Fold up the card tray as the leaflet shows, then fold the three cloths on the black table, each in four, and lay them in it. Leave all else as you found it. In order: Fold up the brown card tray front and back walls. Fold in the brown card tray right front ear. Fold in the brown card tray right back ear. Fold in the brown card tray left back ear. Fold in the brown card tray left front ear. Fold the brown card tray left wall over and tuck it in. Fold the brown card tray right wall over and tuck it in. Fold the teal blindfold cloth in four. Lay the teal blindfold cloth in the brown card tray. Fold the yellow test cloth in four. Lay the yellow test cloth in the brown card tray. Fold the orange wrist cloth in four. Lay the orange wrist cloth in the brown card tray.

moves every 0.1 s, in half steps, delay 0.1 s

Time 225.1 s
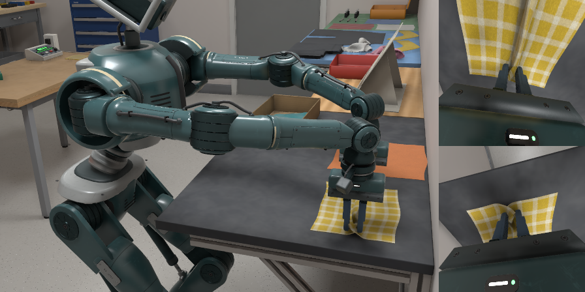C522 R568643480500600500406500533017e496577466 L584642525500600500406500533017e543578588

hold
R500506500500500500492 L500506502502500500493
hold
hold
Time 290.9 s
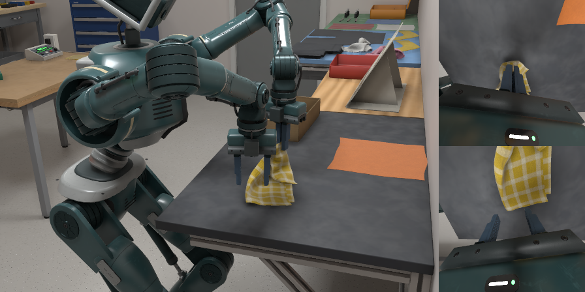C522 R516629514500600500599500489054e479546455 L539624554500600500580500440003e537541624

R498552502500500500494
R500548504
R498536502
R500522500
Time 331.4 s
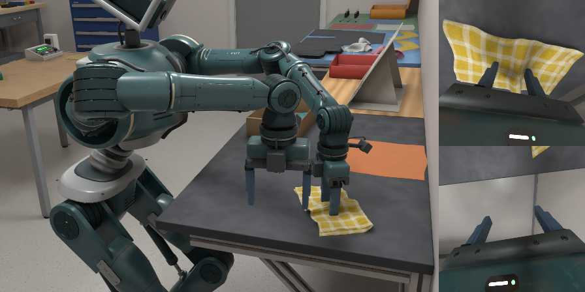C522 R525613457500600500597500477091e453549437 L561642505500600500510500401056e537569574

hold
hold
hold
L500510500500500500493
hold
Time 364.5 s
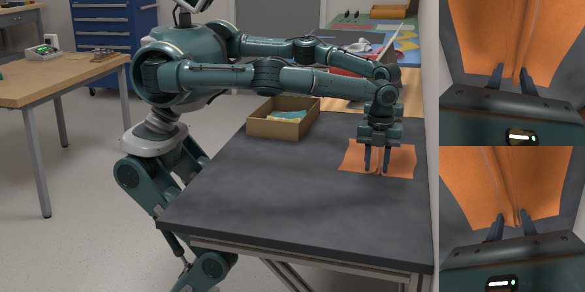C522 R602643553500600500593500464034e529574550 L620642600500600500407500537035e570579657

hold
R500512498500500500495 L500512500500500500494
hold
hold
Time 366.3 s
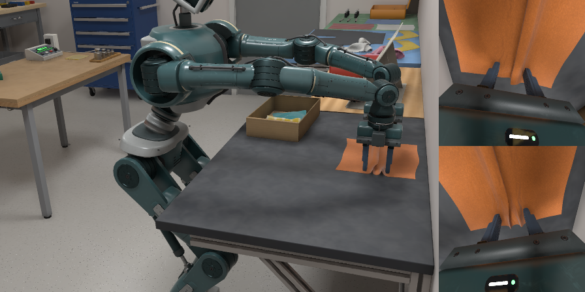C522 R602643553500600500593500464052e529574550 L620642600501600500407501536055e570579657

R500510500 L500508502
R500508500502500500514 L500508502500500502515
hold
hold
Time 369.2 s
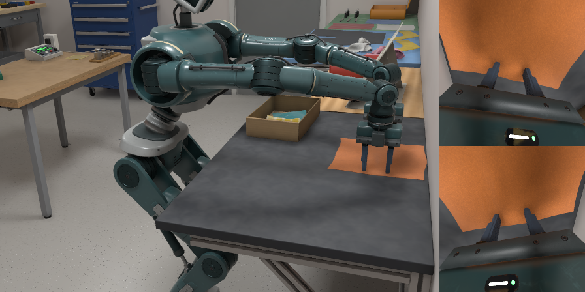C522 R602642553500600500593500464050e528573549 L620642601500600500407500536050e571578657

R496510502 L496510500
R494510502500500502490 L494510502500500502490
R494510502 L494510502
R494510502500500500490 L494510502500500502494
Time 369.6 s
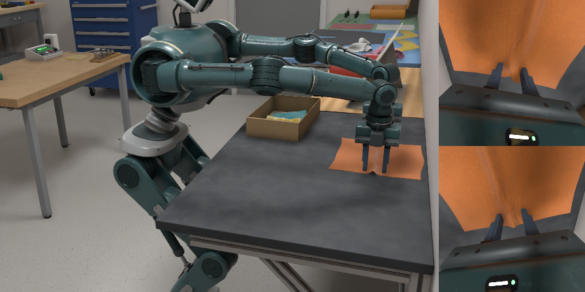C522 R601643554500600500593500464039e528573548 L619642601500600500407500536037e571578658

R492510504 L492510504
R492510502502500500494 L492510504500502500493
R492510502 L492510504
R492510502500500502495 L492510502500500502494
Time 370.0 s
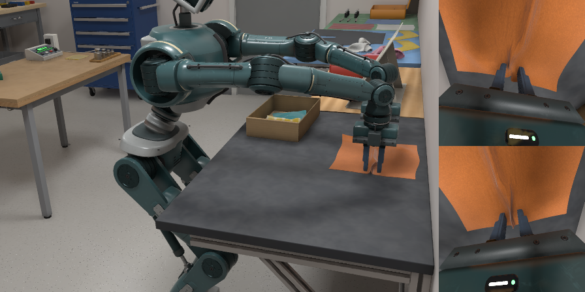C522 R600643554501600500593499464024e527572546 L617642601501600499407501537024e572577660

R492510504 L492510502
R492510502 L494510502
L494510502
hold
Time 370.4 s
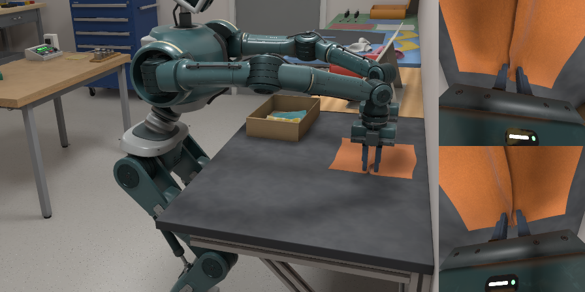C522 R599643555500600500593500464019e526571545 L616642602500600499407501536019e572577662

hold
R496510502500500500493 L496510502502500502494
R492508502500500500490 L492508504502500502491
R492508502 L490508504
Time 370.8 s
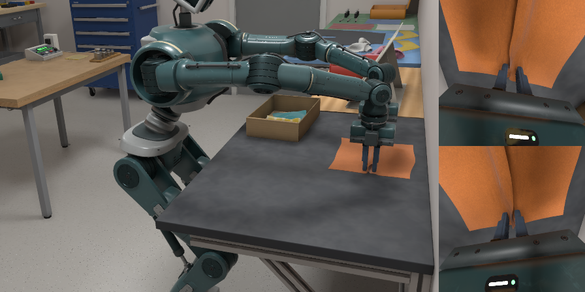C522 R598643555501600500593499464009e526570544 L616642602500600500407500536014e572576662

R492506502500500502495 L492506504500500500495
R490504502 L492504504500500500495
R492502502 L492502504
R494502500 L494500504
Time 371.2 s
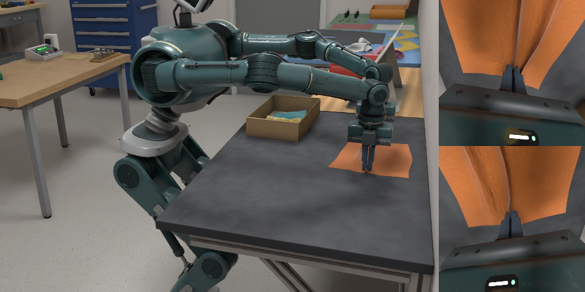C522 R597643556500600500593500464002e525569543 L614642603501600500407501536004e573576665

R498498498 L498498502
R498482498 L502482500
R498466500 L502466500
R500456498 L502456498
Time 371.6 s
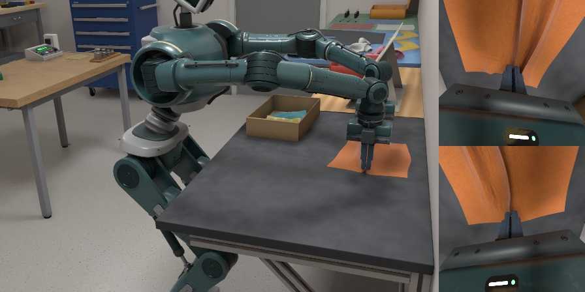C522 R596640556500600500593500463002e525568542 L614640603500600500407500536004e573575665

R500456496 L502456498
R500456494 L502458496e496474494
R498458494 L500456496
R500458494 L500456498
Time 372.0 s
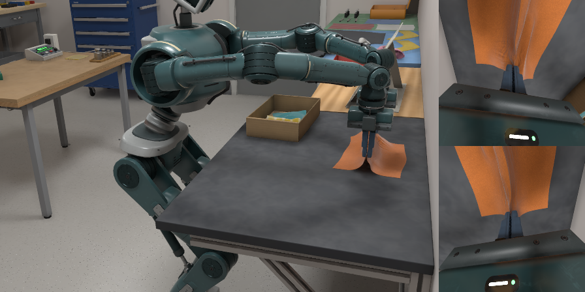C522 R596631555500600500593500464002e523563541 L614630602500600500407500536002e573570665

R500458492 L502458496
R500458488498500498500 L500460490500500498500
R498460480498500496500 L500460484498500496500
R498460478498500494500 L500460482498500494500
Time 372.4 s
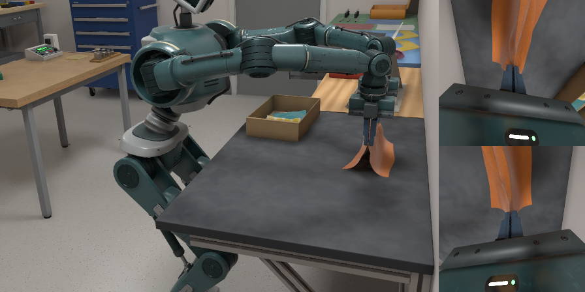C522 R596622553501600499593499464002e522559541 L614621600501600499407501537002e572566664

R500462478498500494500 L500462480498500494500
R500462478496500494500 L500462480498500494500
R498464480498500494500 L500466482500500494500
R498476488 L500478488500500496500
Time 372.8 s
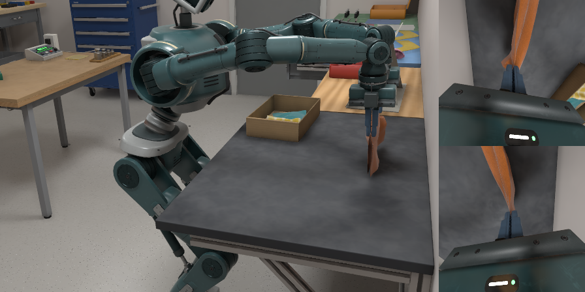C522 R596614549506600498593494464002e519555538 L614613596505600497407506536002e570562661

L500492496
hold
hold
R500502498498500500500
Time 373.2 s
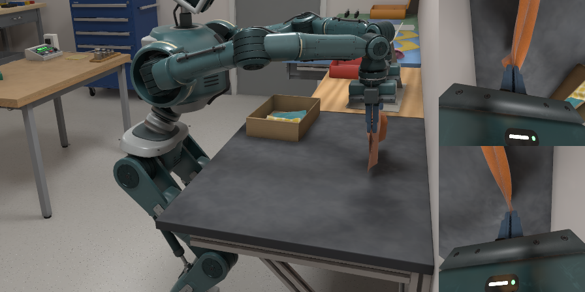C522 R595612548507600498593493464002e518553537 L614611595506600497407507536002e570561660

hold
R500500500
hold
hold
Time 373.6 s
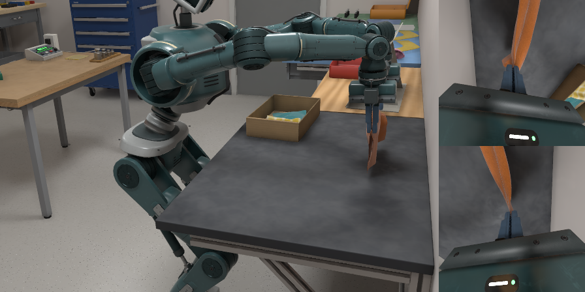C522 R595612547507600498593493464002e518553537 L614611595506600497407507537002e570561660

hold
hold
hold
hold
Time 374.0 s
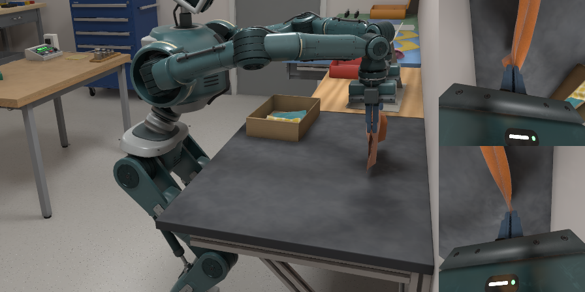C522 R595612548507600498593493464002e518553537 L614611595506600497407507537002e570561660

hold
hold
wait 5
R504500472498500494500e490492490 L502500476498500492500e492492484
R508502448494500486500 L506500452494500484500
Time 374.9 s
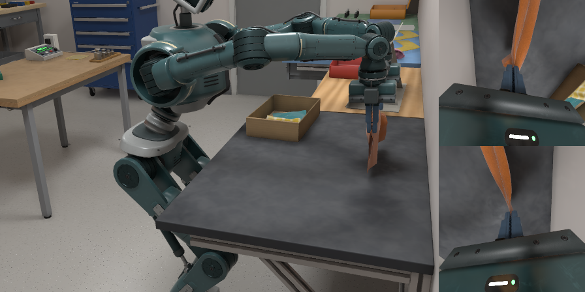C522 R596612547507600497593493464002e518553537 L614611595507600497407507536002e570561660

R509504438492500482500 L507504440494500482500
R509510444492500482500 L509510446494500482500
R504522458494500484500 L504524460494500484500
R496532474494500486500 L496532476494500486500
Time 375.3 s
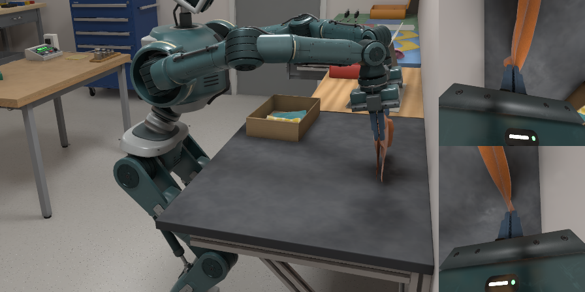C522 R597613535519598492591479464002e513552532 L615613583519598492409520536002e567561653

R486538492496500488500 L486538494496500488500
R476538504496500490500 L478538506496498488500
R464536512496500492500 L466538514496500490500e516492544
R456536516496500492500 L458536518496500492500e512486544
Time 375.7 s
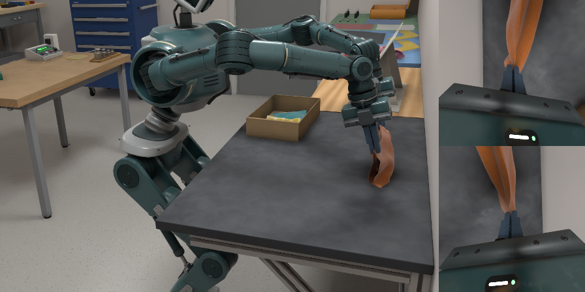C522 R594621534527596490589471465002e508553526 L612621582528596489411529535002e569563657

R450538518496500490500 L452536520496500492500
R446538519496500490500e462508466 L446538523498500492500
R444534521498500492500e464520464 L444536523498500492500
R442534521498500492500e462526464 L442534525496500492500
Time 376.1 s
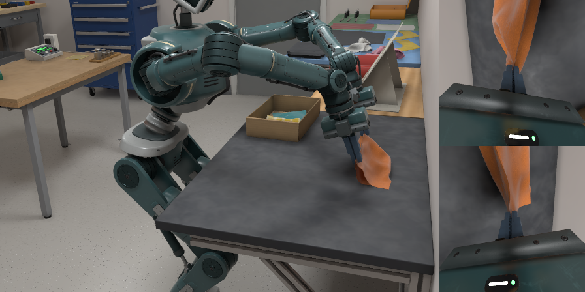C522 R584629538534593487587464467002e500553520 L601628586533593487413536534002e571560665

R442532521496502492500e464528468 L442532525496500490500
R442530523496502492500e466536470 L442530525498500492500
R444526521e466544470 L442526525
R446524519e474538478 L446524523500498498500
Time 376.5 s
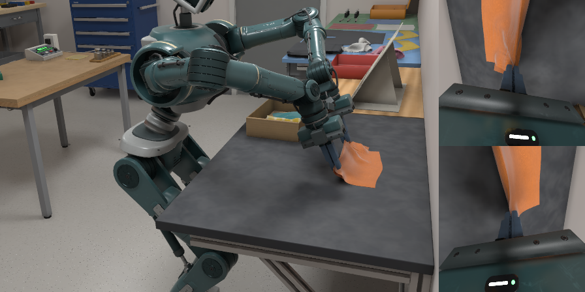C522 R571636543539591485584458467002e493559513 L589635591539591484416542533002e572558670

R454520516 L454522518
R462516512e482516488 L464518516
R478510506e488514492 L478510510
hold
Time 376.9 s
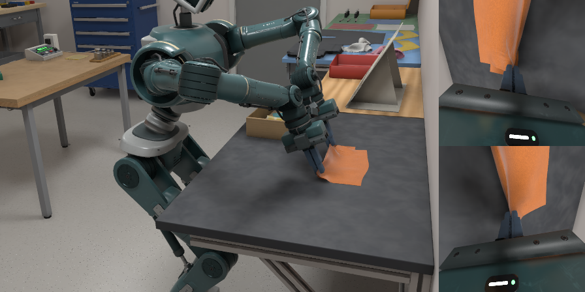C522 R563639547539591485584458467002e488565509 L580639595540590484416543533002e572558670

R500502498498500500500
hold
hold
R492500500502500508500 L494502504504500508500
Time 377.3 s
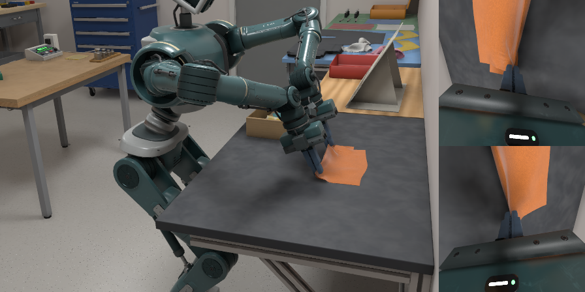C522 R562640547540590485584457467002e487566508 L580639595540590484416543533002e572558670

R482500502504500516500 L484502506506500516500
R478500504506500518500 L478502506508500518500
R476502504506500518500 L476502508508500518500
R476502504506502518500 L476502508508500516500
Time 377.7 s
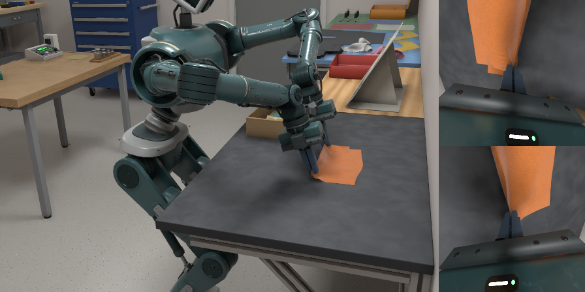C522 R559640548531594489588467466002e487565509 L576639596530595488412533534002e572559671

R480500506504500516500 L480500508506500514500
R488500504 L488502506
R496500500500500504500
hold
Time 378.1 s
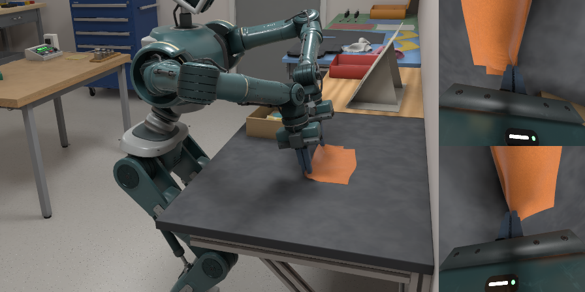C522 R555640549523597492590475465002e487565509 L573640597523597490410525535002e573560671

hold
R508476496502500506500 L510476500504500506500
R518452494502500512500 L518452498506500512500
R524432492504500514500 L526432496506500514500e494474504
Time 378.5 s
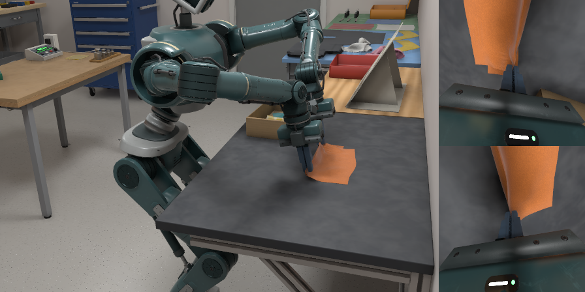C522 R556637549520598493591478465002e487564509 L574636597520598492409522535002e573560672

R526422492504500514500 L526422496506500514500
R522414500504500514500e520460520 L524414500506500512500
R516416512504500514500 L518418512506500512500
R508422528504500514500 L510424530506500514500
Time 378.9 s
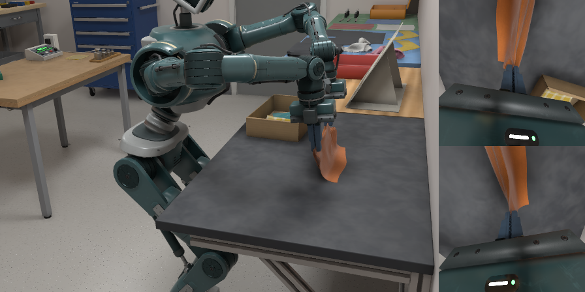C522 R561621548511599496593489464002e490558512 L579620596511599495407512536002e571555673

R498438544504500514500 L500438548506500514500
R491460560504500514500 L493462562506500512500
R487482568502500512500 L487482570506500510500e501490560
R485502564502500510500 L487502566504500510500e501498556
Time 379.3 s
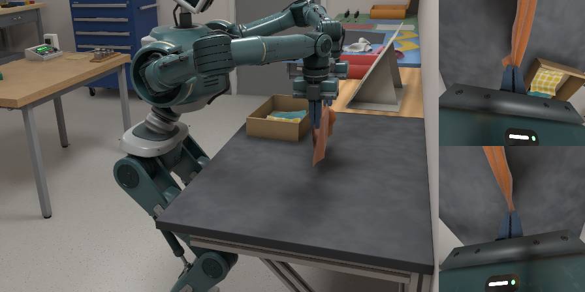C522 R560610559502600500593498464002e496552517 L578610607502600499407502536002e571551680

R488514550504500510500 L489514554504500510500
R496528530504500510500 L496528532506500508500
R504536512502500510500 L506538512506502508500
R514540498502500510500 L516542500504502510500
